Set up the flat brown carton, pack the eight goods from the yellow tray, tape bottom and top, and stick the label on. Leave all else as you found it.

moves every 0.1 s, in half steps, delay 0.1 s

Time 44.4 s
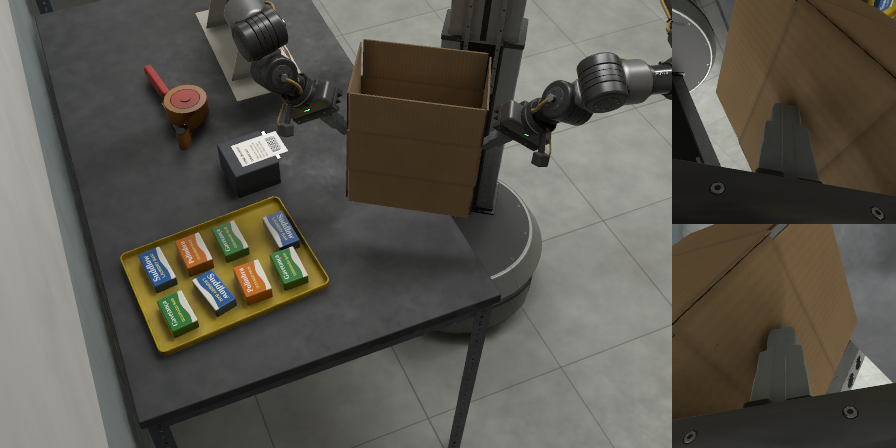C551 R510791551563577507425559530000e444716603 L579791539444577530419441500000e676743534

B501500506
hold
B500500502
B500500503
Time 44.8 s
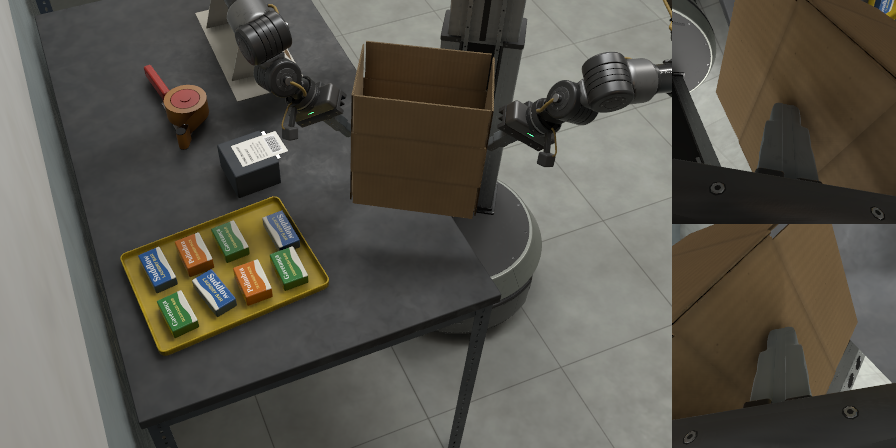C551 R511791550563577508425559529000e445716601 L580791539443577530419441499000e678743535

B501500506
B501500509
B501500511
B501500513
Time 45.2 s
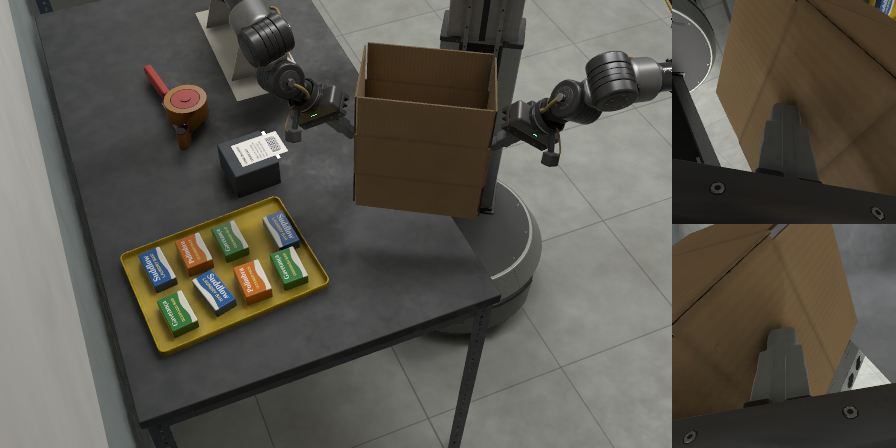C551 R513791549563577509424559527000e445716598 L582791539443577529419441498000e679743536

B502500515
B502500517
B502500518
B502500518
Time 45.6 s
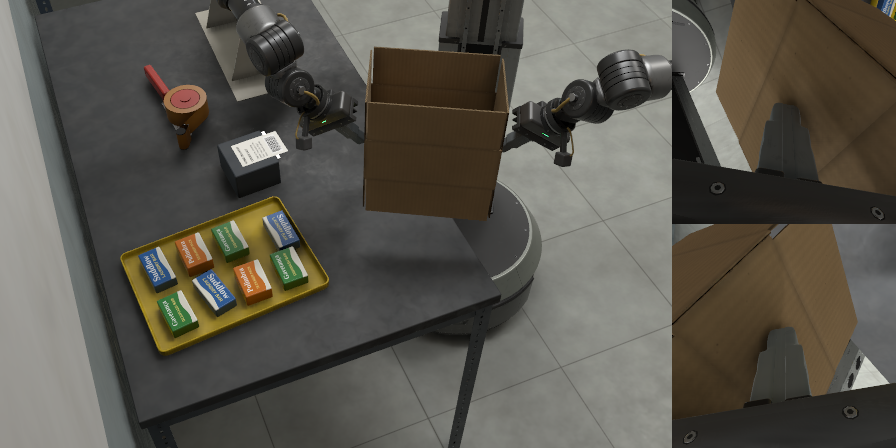C551 R518791544563577512423559523000e448716590 L588791537442577526420441494000e685743540

B502500517
B502500517
B502500516
B502500514
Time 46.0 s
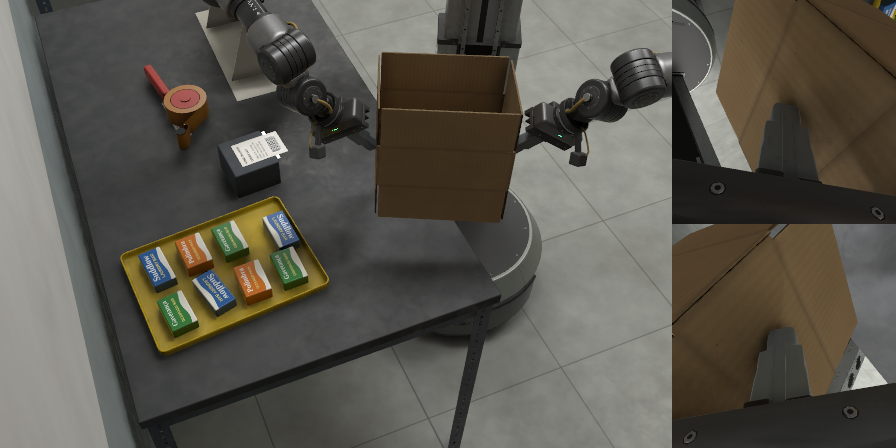C551 R523791539562577515422559520000e451716582 L593791536440577523420441490000e691743544

B501500512
B501500510
B501500507
B501500504
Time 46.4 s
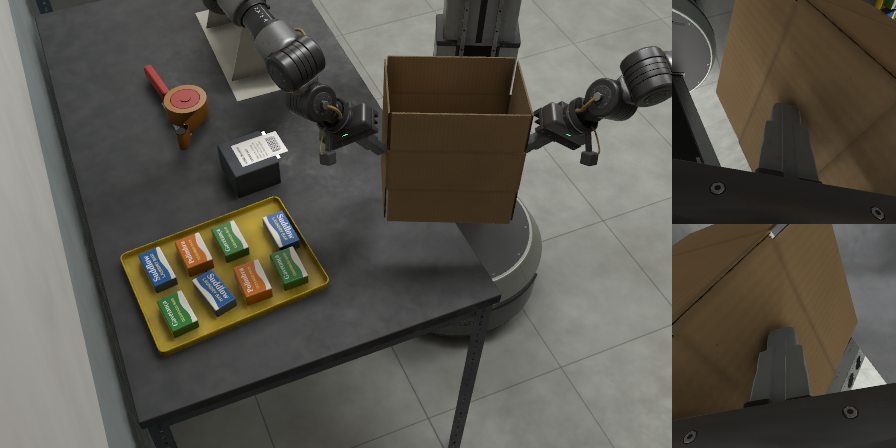C551 R526791537561577517421559517000e453716578 L596791536440577521420441487000e693743546

hold
B500500502
B500500504
B501500507
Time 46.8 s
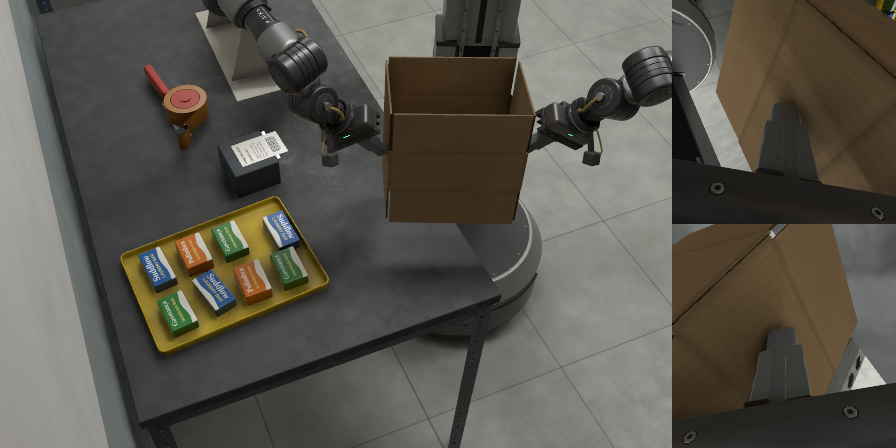C551 R527791536561577517421559517000e454716576 L597791536440577521420441487000e694743547

B501500510
B501500512
B501500514
B502500515
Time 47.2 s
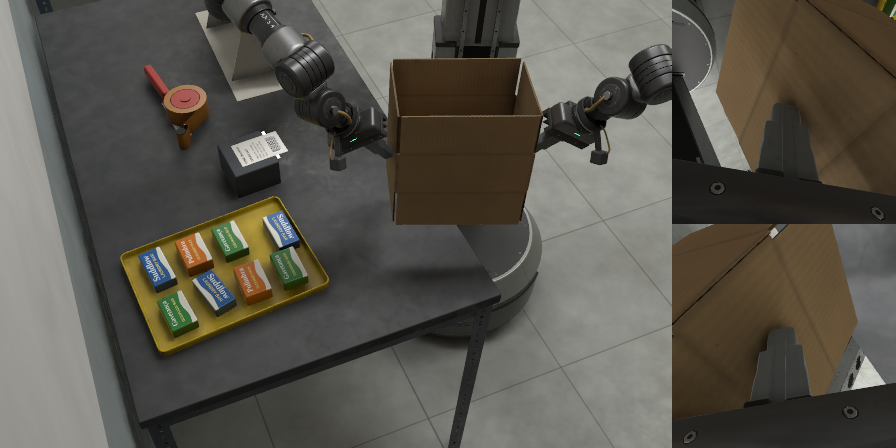C551 R531791534561577519421559514000e456716571 L601791536439577519421441484000e698743550

B502500517
B502500518
B502500518
B502500517
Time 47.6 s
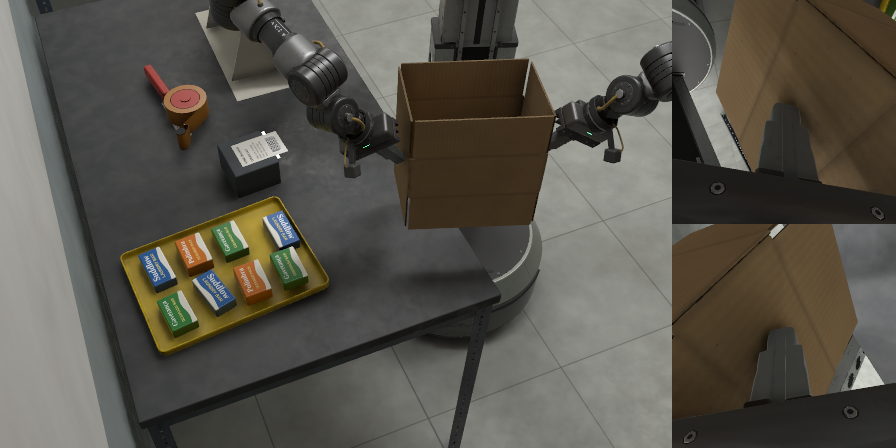C551 R537791530560577522420559510000e460716563 L607791535438577516422441480000e702743554

B502500516
B502500515
B502500514
B501500512
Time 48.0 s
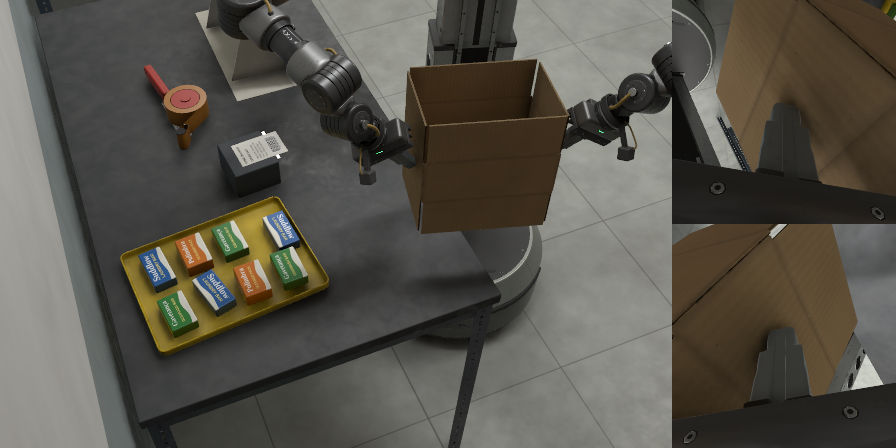C551 R542791527559577525420559507000e464716557 L612791535437577513423441477000e706743558

B501500509
B501500507
hold
B500500502
